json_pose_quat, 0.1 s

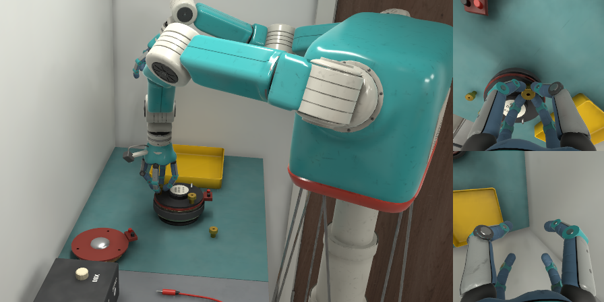R 646 -120 299, 40 11 -91, 83 -45 32, 70, tips 0 -42 124, 41 0 123, 0 42 123, -42 0 123. L 490 71 87, 0 -1 -100, 95 32 -1, 16, tips 0 14 123, 15 0 122, 0 -15 123, -15 0 123. Base. Camera -169 1128 801, 37 -82 -44, -90 -44 7
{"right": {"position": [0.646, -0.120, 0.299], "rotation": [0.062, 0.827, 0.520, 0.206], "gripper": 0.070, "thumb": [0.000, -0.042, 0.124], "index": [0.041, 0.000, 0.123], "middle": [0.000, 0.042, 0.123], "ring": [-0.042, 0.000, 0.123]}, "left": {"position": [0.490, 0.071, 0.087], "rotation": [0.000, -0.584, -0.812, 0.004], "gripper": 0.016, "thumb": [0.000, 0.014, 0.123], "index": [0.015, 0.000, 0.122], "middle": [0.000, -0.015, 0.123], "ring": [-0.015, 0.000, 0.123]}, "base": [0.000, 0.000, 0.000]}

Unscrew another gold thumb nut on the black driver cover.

{"right": {"position": [0.646, -0.119, 0.299], "index": [0.042, 0.000, 0.123], "ring": [-0.042, 0.000, 0.122]}, "left": {"position": [0.489, 0.072, 0.088], "rotation": [0.001, -0.357, -0.934, 0.003], "gripper": 0.001, "thumb": [0.000, 0.001, 0.116], "index": [-0.003, 0.001, 0.112], "middle": [0.000, 0.004, 0.112], "ring": [0.003, 0.000, 0.113]}}
